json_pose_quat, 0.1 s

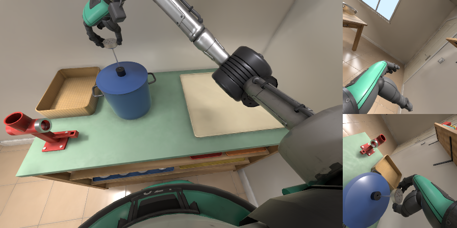R 569 105 331, 40 -4 -92, 10 99 0, 36, tips 15 21 124, 24 74 125, 6 71 125, -10 43 56, -22 42 51. L 276 613 256, 83 46 -32, 48 -87 -1, 96, tips 15 12 123, 21 -106 124, 4 -106 125, -13 -107 122, -28 -104 102. Base. Camera 104 -13 543, 56 -11 -82, -18 -98 1
{"right": {"position": [0.569, 0.105, 0.331], "rotation": [0.203, 0.050, 0.978, -0.009], "gripper": 0.036, "thumb": [0.015, 0.021, 0.124], "index": [0.024, 0.074, 0.125], "middle": [0.006, 0.071, 0.125], "ring": [-0.010, 0.043, 0.056], "little": [-0.022, 0.042, 0.051]}, "left": {"position": [0.276, 0.613, 0.256], "rotation": [0.149, -0.789, -0.201, -0.561], "gripper": 0.096, "thumb": [0.015, 0.012, 0.123], "index": [0.021, -0.106, 0.124], "middle": [0.004, -0.106, 0.125], "ring": [-0.013, -0.107, 0.122], "little": [-0.028, -0.104, 0.102]}, "base": [0.000, 0.000, 0.000]}

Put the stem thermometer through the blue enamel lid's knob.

{"right": {"position": [0.571, 0.105, 0.318], "rotation": [0.194, 0.050, 0.980, -0.008], "gripper": 0.021, "thumb": [0.016, 0.036, 0.121], "index": [0.023, 0.066, 0.124], "middle": [0.006, 0.062, 0.123]}}
